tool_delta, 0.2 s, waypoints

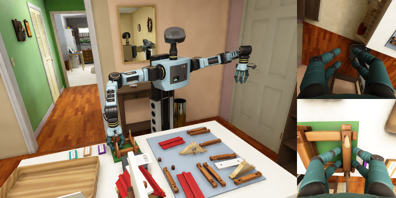R -224 615 870, 0 100 1, -94 0 -34, 26, tips 18 -21 131, 19 21 131, -19 21 131, -19 -21 131. L 673 372 1263, 0 100 0, -80 0 -60, 27, tips 19 22 131, 19 -22 131, -19 -22 131, -19 22 131. Base. Camera 674, -2 36 93, 100 5 0

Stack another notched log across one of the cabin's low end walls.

R500498447500500499501t500500500i500500500m500500500r500500500 L500500500500500500501t500500500i500500500m500500500r500500500 B500500500
